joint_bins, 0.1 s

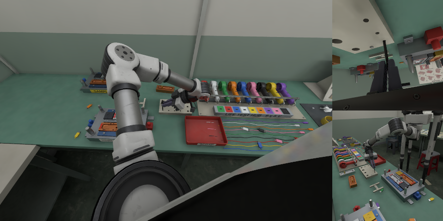R joints -1 110 118 111 97 107 19, 656 -189 77, 45 66 -61, -83 56 -1, 5. Torso joints 607. Base. Head -22 52. Camera 240 -28 592, 57 -23 -79, -38 -93 0

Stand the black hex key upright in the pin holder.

128 128 128 128 128 128 128 0 128 128 128 128 128 128
